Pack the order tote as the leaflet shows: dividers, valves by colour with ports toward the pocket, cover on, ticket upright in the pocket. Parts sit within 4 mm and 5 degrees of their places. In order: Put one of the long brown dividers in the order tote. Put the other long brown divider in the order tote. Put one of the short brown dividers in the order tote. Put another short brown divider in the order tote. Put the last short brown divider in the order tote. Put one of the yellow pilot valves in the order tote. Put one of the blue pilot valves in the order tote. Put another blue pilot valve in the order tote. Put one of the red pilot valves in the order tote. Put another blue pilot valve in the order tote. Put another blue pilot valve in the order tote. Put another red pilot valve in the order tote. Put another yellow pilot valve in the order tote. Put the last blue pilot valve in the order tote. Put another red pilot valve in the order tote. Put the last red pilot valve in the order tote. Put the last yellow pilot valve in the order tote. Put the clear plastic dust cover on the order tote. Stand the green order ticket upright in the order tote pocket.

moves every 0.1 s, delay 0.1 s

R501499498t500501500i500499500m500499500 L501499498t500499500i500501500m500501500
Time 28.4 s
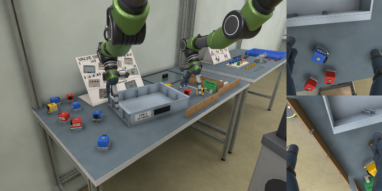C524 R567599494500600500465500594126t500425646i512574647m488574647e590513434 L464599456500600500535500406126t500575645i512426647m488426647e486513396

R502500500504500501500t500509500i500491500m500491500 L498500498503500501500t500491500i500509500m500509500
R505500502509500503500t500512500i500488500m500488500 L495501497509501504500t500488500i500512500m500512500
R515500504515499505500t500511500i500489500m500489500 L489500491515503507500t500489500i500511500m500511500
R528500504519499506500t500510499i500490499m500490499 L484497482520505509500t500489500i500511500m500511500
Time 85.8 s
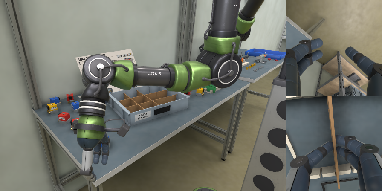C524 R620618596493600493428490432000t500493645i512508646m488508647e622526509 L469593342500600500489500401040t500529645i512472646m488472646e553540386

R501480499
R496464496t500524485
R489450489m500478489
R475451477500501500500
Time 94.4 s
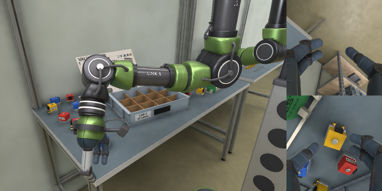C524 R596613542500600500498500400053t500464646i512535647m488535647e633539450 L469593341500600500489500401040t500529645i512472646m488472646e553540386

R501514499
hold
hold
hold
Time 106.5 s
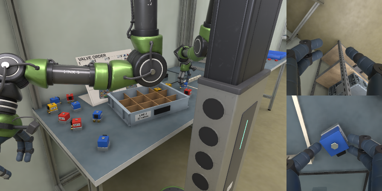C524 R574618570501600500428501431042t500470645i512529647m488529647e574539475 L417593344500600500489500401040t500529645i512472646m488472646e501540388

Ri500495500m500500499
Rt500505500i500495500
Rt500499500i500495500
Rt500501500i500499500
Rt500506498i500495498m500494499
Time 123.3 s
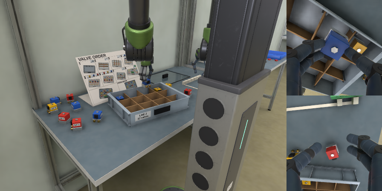C524 R593593549500600500568500427043t500469646i512530647m488530647e574540456 L505597525500600500555500583034t500527645i512477646m488475646e495532424

hold
hold
hold
hold
L501504498499500501500
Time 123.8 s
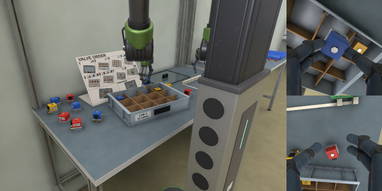C524 R593593549500600500568500427043t500469646i512530647m488530647e574540456 L505597525500600500555500583034t500527645i512477646m488475646e495532424

L501509496
L501517496499499501500
L501522497
L500526498
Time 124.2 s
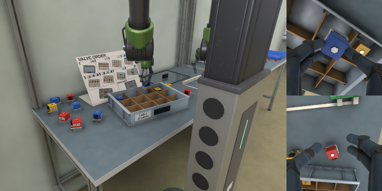C524 R593593549500600500568500427043t500469646i512530647m488530647e574540456 L505602524499600498555502584034t500527645i512477646m488475646e496532425

L500526499
L500527499
L500525499
L500522498
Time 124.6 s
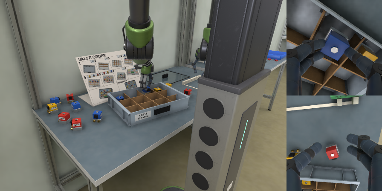C524 R593593549500600500568500427043t500469646i512530647m488530647e574540456 L505612524499600498555502584034t500527645i512477646m488475646e496531427

L500516498
L500510498
L500505499
hold
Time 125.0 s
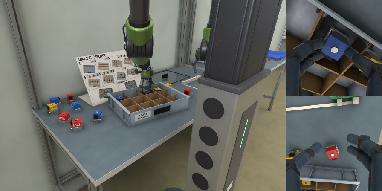C524 R593593549500600500568500427043t500469646i512530647m488530647e574540456 L505617524499600498554502584034t500526645i512477646m488475646e496530429

L500500499
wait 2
Lt500492498i500507498m500505499
Lt500499500i500500501m500500501
L500498499t500502500i500498500m500498500
L500496498t500503500i500497500m500497500
L499485498
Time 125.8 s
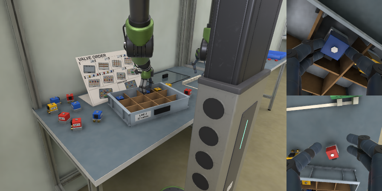C524 R593593549500600500568500427043t500469646i512530647m488530647e574540456 L505616524499600498555502584038t500529645i512474647m488473647e496530429

L495473496
L480467486500501500500i500497500
L462469473m500499500
L447479462500502500500
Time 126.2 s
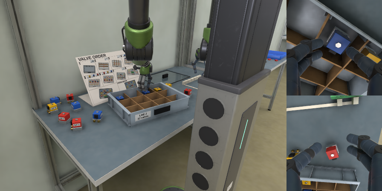C524 R593593549500600500568500427043t500469646i512530647m488530647e574540456 L500607520499600499555501583041t500530645i512472647m488472646e494533421

L439489457500502500500
L435497455500502500500
L434500455500502500500
L434500455500503500500
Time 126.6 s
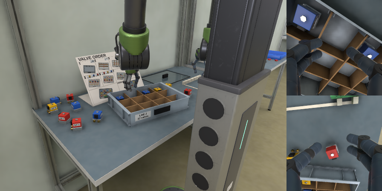C524 R593593549500600500568500427043t500469646i512530647m488530647e574540456 L478604506500600500557501582042t500530645i512471647m488471646e490537409

L435500454
L435500454500503500500
L435500454
L434500455499503500500
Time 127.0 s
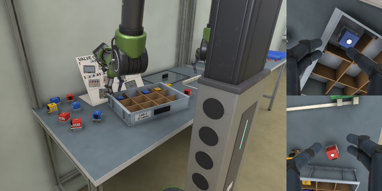C524 R593593549500600500568500427043t500469646i512530647m488530647e574540456 L455604491500600500560500580042t500530645i512471647m488471646e487538402

L434500455
L434500455499503501500
L434500455500502501500
L434500455500502501500
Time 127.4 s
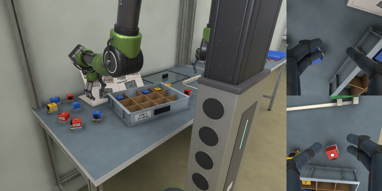C524 R593593549500600500568500427043t500469646i512530647m488530647e574540456 L432605476500600500562500578042t500530645i512471647m488471646e481538401

L435500455500502500500
L437500457
L442499460499502500500
L453499468
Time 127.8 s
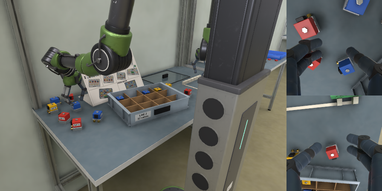C524 R593593549500600500568500427043t500469646i512530647m488530647e574540456 L410605462501600501564499577042t500530645i512471647m488471646e471535402

L465499476499501501500
L480499486
hold
hold
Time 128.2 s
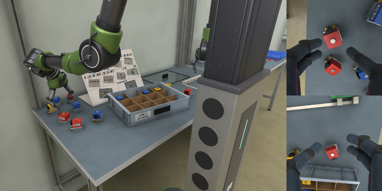C524 R593593549500600500568500427043t500469646i512530647m488530647e574540456 L401605455500600500564500577042t500530645i512471647m488471646e465533402

hold
hold
hold
hold
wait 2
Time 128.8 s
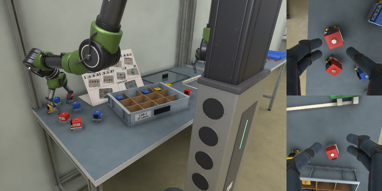C524 R593593549500600500568500427043t500469646i512530647m488530647e574540456 L401605456500600500564500577042t500530645i512471647m488471646e465533402

L502505499t500506500i500494500m500494500
L503512499500501500500
L502518499
L501521499
L501523499
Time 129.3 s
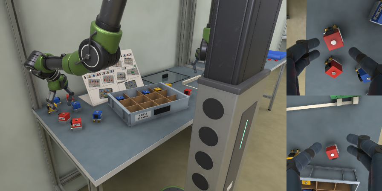C524 R593593549500600500568500427043t500469646i512530647m488530647e574540456 L401609455500600500565500576053t500535645i512466647m488466646e464533403

L501523499
L501519499
L500514499
hold
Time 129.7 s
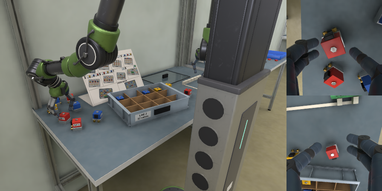C524 R593593549500600500568500427043t500469646i512530647m488530647e574540456 L401617455500600500565500576053t500536645i512465647m488465646e462532404

L501503499
hold
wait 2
Lt500496500i500504500m500504500
Li500505500m500505500
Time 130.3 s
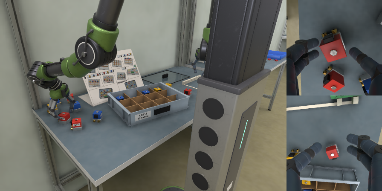C524 R593593549500600500568500427043t500469646i512530647m488530647e574540456 L401618455500600500565500576053t500535645i512466647m488466646e461532404

Lt500495500i500505500
Lt500496500i500505500m500505500
Lt500496500i500500499m500505500
Lt500496500i500499500m500505500
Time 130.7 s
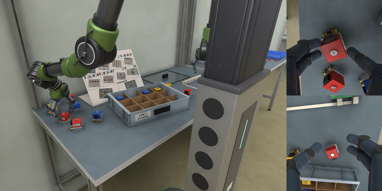C524 R593593549500600500568500427043t500469646i512530647m488530647e574540456 L401618455500600500565500576043t500530645i512469647m488472647e461532404

Lt500496500i500499500m500505500
Lt500501500m500505500
Lm500505500
Lt500497499i500503499m500502499
Lt500489498i500508499m500507498
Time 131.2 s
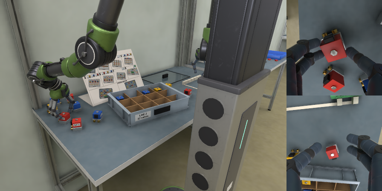C524 R593593549500600500568500427043t500469646i512530647m488530647e574540456 L401618455500600500565500576040t500529645i512469646m488476647e461532404

Lt500483495i500512497m500511496
L501497500t500484495i500512497m500512496
L501486500500501500500t500489497i500508498m500510497
L504473501501505500500t500491498i500507499m500511497
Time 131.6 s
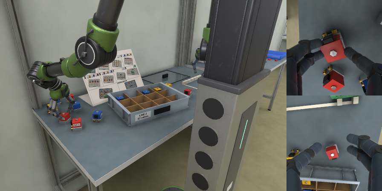C524 R593593549500600500568500427043t500469646i512530647m488530647e574540456 L402617455500600500565500576035t500526644i512471646m488476646e462532404

L518461505501521500500
L535458511501538501500t500490498i500508499
L547466521501551505500t500488497i500509499m500513497
L549478530503556510500t500486496i500510498m500514496
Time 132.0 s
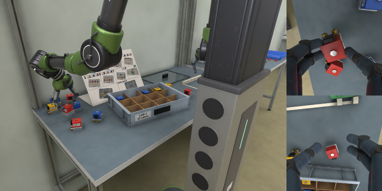C524 R593593549500600500568500427043t500469646i512530647m488530647e574540456 L410604459498600501588501548035t500526645i512472646m488476646e468534404

L540488543505556514500t500485496
L529492553507555517500t500484495i500511497m500515495
L525493556507555518500
L527493553506556518500
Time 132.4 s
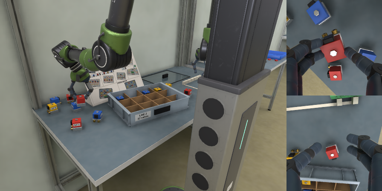C524 R593593549500600500568500427043t500469646i512530647m488530647e574540456 L422601476483598515597519485035t500526645i512472646m488476646e474535408

L532493547504557517500
L535492542502558516500
L538492537499558515500
L540493532496558514500
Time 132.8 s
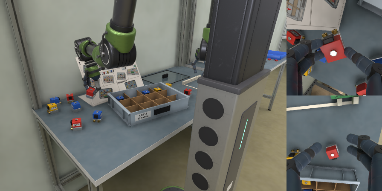C524 R593593549500600500568500427043t500469646i512530647m488530647e574540456 L433599492480593531560536429035t500526645i512472646m488476646e479534413

L542494526493558512500
L544494521490558511500
L547494516488557510500
L549493512485557509500
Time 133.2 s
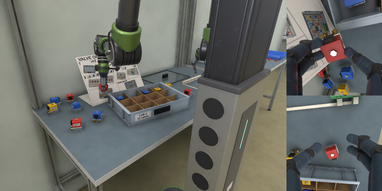C524 R593593549500600500568500427043t500469646i512530647m488530647e574540456 L448597500490594532495531405034t500526645i512472646m488476646e484534418

L551493508483557507500
L553492504481556506500
L555492502480556504500
L555492503480555503500
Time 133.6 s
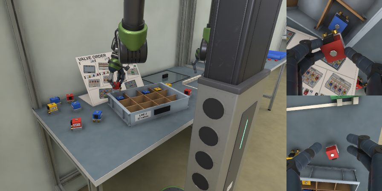C524 R593593549500600500568500427043t500469646i512530647m488530647e574540456 L467595502498599515433510426034t500526645i512472646m488476646e491533421

L551493516485554502500
L544495530491551502500
L532503531496542501500
L521511523499530500500
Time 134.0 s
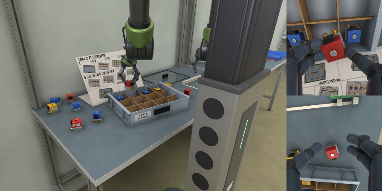C524 R593593549500600500568500427043t500469646i512530647m488530647e574540456 L482594510499600500403500477034t500526645i512472646m488476646e497530428

L511511511500517499500
hold
L501501500
hold
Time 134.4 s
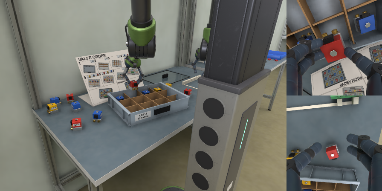C524 R593593549500600500568500427043t500469646i512530647m488530647e574540456 L485597513500600500400500492034t500526645i512472646m488476646e498530429

L500499499501500500500
hold
L500501498501501500500
L499506496503501499500
L499513495503501499500
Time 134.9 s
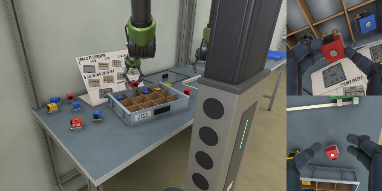C524 R593593549500600500568500427043t500469646i512530647m488530647e574540456 L485597513500600500400500492034t500526645i512472646m488476646e498530428

L499520496
L500524497501501500500
L500526498
L500527499
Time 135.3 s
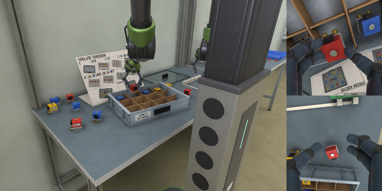C524 R593593549500600500568500427043t500469646i512530647m488530647e574540456 L485604512501600503400501493034t500526645i512472646m488476646e498530427

L500527499
L500524499
L500519499
L500513498
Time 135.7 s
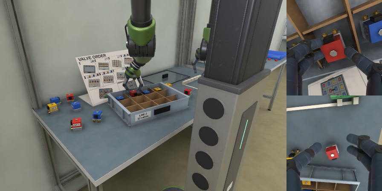C524 R593593549500600500568500427043t500469646i512530647m488530647e574540456 L485614512501600503400501494034t500526645i512472646m488476646e498529431

L500507499
L500503499
L500501499
hold
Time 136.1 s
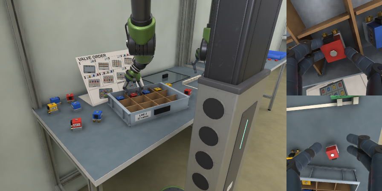C524 R593593549500600500568500427043t500469646i512530647m488530647e574540456 L485617512501600503400501494034t500526645i512472646m488476646e498528432

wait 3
L500499498
L500499497
hold
hold
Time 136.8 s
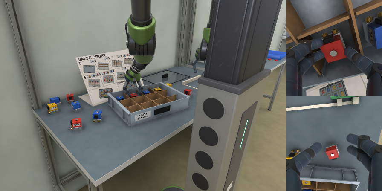C524 R593593549500600500568500427043t500469646i512530647m488530647e574540456 L485617512501600503400501494034t500526645i512472646m488476646e498529431

hold
Lt500488497i500508498m500511497
Lt500496499i500503499m500504499
L500498499t500501500i500499500m500499500
L500495499t500502500i500498500m500498500
L499485498t500503500i500497500m500497500
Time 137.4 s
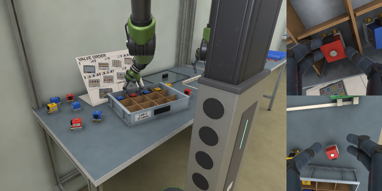C524 R593593549500600500568500427043t500469646i512530647m488530647e574540456 L485617512501600503400501494037t500527645i512471646m488475647e498529431

L497473495500502500500
L485467481500506500500i500499500m500497500
L473469464500511501500i500501500m500497500
L461480449499516501500t500501500
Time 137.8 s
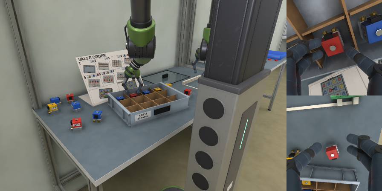C524 R593593549500600500568500427043t500469646i512530647m488530647e574540456 L482608509501600503400501498042t500530645i512469646m488472647e496533421

L455490441499519501500
L451497438499521501500
L451500437499521501500
L451500437499521501500
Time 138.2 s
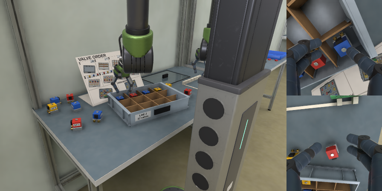C524 R593593549500600500568500427043t500469646i512530647m488530647e574540456 L467605490501600502402501520043t500530645i512470646m488470647e494539397

L452500438499521501500
L454500441499519501500
L458500446500516502500
L466500455500512502500
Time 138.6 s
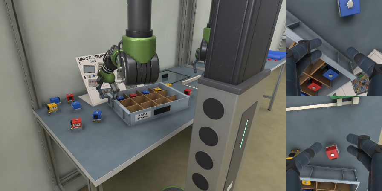C524 R593593549500600500568500427043t500469646i512530647m488530647e574540456 L450605470501600500410501543043t500530645i512470646m488470647e498540381

L475500466500508502500
L486499480
L494499491t500501501
hold
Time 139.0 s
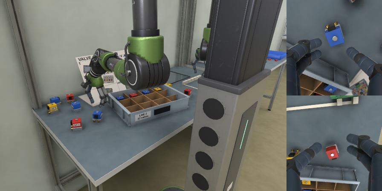C524 R593593549500600500568500427043t500469646i512530647m488530647e574540456 L442605459500600500414500551043t500530645i512470646m488470647e501539376

L500500499
hold
hold
L500505499500501499500t500505500i500495501m500495500
L500512498
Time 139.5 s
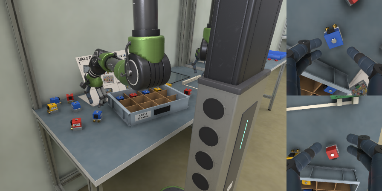C524 R593593549500600500568500427043t500469646i512530647m488530647e574540456 L442606459500600500414500551048t500533646i512468647m488468647e501539376

L500518498i500495500
L500522499
L500523499
L500523499
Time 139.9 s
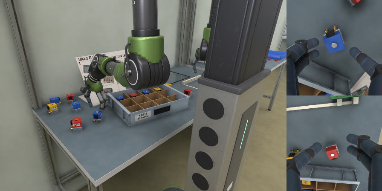C524 R593593549500600500568500427043t500469646i512530647m488530647e574540456 L441612459501600500414501552054t500536646i512465647m488466647e501540378

L500519499
L500514499
hold
L501503499
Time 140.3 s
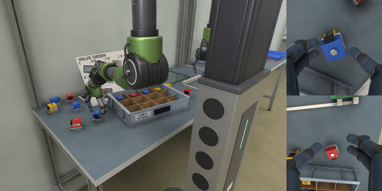C524 R593593549500600500568500427043t500469646i512530647m488530647e574540456 L441618459501600500414501552054t500536646i512465646m488466647e500540379

hold
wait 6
L501499500t500495500i500505500m500505500
hold
Lt500495500m500505500
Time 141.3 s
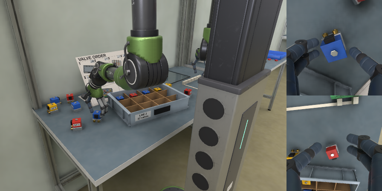C524 R593593549500600500568500427043t500469646i512530647m488530647e574540456 L442618459501600500414500552048t500533646i512468647m488468647e500540379

L500499499t500494500i500505500m500505500
Lt500494500i500505500m500505500
Lt500494500i500500501m500505500
Lt500499500i500499500m500505500
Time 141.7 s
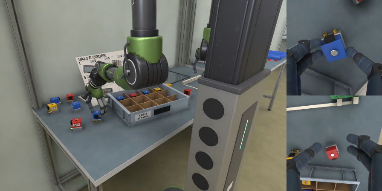C524 R593593549500600500568500427043t500469646i512530647m488530647e574540456 L442618459500600500414500552040t500528646i512470647m488474647e500540379

Lm500505500
Lt500498499i500502499m500501499
Lt500491498i500507499m500504499
Lt500486496i500510498m500507498
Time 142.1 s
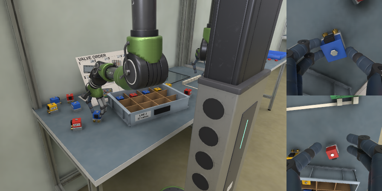C524 R593593549500600500568500427043t500469646i512530647m488530647e574540456 L442618459501600500414500552038t500528646i512470647m488475647e500540379

Lt500486496i500510498m500509498
L500493499m500510497
L501482499i500509498m500511497
L504466501500499500500t500488497
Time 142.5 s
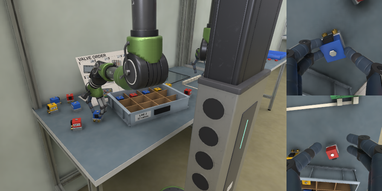C524 R593593549500600500568500427043t500469646i512530647m488530647e574540456 L442616459500600500414500552035t500525645i512472646m488475647e500540378

L510451505500496500500i500509498m500512497
L522450513500492500500t500486495i500510497m500513496
L538461523500488500500t500484495i500512497m500514496
L551476531500484500500m500515496
